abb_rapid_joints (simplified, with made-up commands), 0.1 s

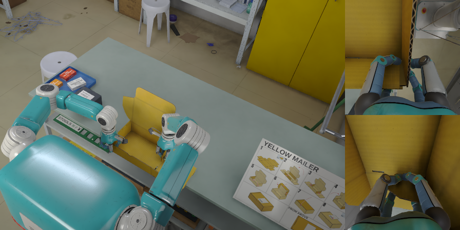R joints 116 24 -128 80 -38 55 -89, 474 -86 826, -15 -1 -99, 71 -69 -10, 1, tips 0 -6 122, 7 0 123, 0 8 122, -7 0 122. L joints 68 46 -64 120 -102 93 -49, 370 142 825, 0 -2 -100, -69 -72 1, 10, tips 0 11 118, 13 0 119, 0 -13 119, -7 0 116. Torso joints 365. Base. Camera -315 -502 2072, 61 31 -73, 53 -84 9
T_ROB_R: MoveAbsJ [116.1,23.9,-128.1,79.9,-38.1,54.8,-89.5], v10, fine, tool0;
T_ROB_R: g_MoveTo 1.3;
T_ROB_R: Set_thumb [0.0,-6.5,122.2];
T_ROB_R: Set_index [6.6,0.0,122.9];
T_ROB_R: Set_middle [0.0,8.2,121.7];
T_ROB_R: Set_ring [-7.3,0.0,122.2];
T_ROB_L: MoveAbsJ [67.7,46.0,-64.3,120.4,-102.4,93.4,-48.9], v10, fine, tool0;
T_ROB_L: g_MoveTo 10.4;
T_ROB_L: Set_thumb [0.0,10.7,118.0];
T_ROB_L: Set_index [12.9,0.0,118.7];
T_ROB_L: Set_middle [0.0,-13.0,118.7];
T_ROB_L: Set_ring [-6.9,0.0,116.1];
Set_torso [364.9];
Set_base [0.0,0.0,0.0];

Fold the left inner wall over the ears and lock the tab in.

T_ROB_R: MoveAbsJ [116.1,23.4,-128.8,79.3,-35.8,55.7,-91.4], v40, fine, tool0;
T_ROB_R: g_MoveTo 0.0;
T_ROB_R: Set_thumb [0.0,5.5,114.2];
T_ROB_R: Set_index [-13.4,0.0,109.9];
T_ROB_R: Set_middle [0.0,-8.8,110.7];
T_ROB_R: Set_ring [10.7,0.0,110.2];
T_ROB_L: MoveAbsJ [67.7,46.0,-64.2,120.1,-102.3,93.2,-49.1], v20, fine, tool0;
T_ROB_L: g_MoveTo 0.6;
T_ROB_L: Set_thumb [0.0,5.7,115.0];
T_ROB_L: Set_index [0.9,-2.0,112.7];
T_ROB_L: Set_middle [-1.0,4.9,107.7];
T_ROB_L: Set_ring [0.1,-2.0,112.1];
Set_base [0.1,0.0,0.0];
